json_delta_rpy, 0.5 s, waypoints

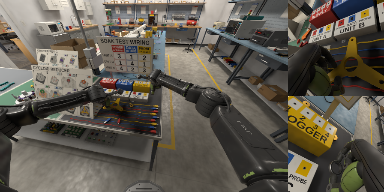R 685 -71 931, -1 0 -100, 97 -24 -1, 18, tips 17 22 107, 18 66 108, 6 45 65, -10 41 58, -22 42 52. L 532 229 932, 1 0 -100, -94 -34 -1, 12, tips 17 -27 108, 18 -62 111, 6 -45 63, -10 -43 56, -22 -42 51. Base. Head 0 41. Camera 109 2 1399, 75 0 -66, 0 -100 0

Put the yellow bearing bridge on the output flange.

{"right": {"position": {"x": -29.2, "y": 3.5, "z": 32.7}, "rotation": {"roll": -0.1, "pitch": 0.1, "yaw": 1.8}, "grip": 0.15, "thumb": {"thumb_x": -0.4, "thumb_y": 1.1, "thumb_z": -0.9}, "index": {"index_x": -0.1, "index_y": -4.3, "index_z": -1.5}, "middle": {"middle_x": 0.0, "middle_y": 0.1, "middle_z": 0.0}, "ring": {"ring_x": -0.2, "ring_y": 0.2, "ring_z": -0.1}, "little": {"little_x": 0.3, "little_y": 0.0, "little_z": -0.2}}, "left": {"position": {"x": -19.8, "y": 3.4, "z": 21.1}, "rotation": {"roll": -0.1, "pitch": -0.4, "yaw": -0.5}, "grip": 0.00, "thumb": {"thumb_x": 1.1, "thumb_y": -14.6, "thumb_z": -8.9}, "index": {"index_x": 4.0, "index_y": 22.0, "index_z": -15.0}, "middle": {"middle_x": 0.0, "middle_y": 0.0, "middle_z": -0.1}, "ring": {"ring_x": -0.1, "ring_y": -0.2, "ring_z": -0.1}, "little": {"little_x": 0.4, "little_y": 0.0, "little_z": -0.1}}, "base": {"forward": 0.0, "left": 0.1, "turn_left": 0.0}, "head": {"pan": 0.1, "tilt": -0.1}}
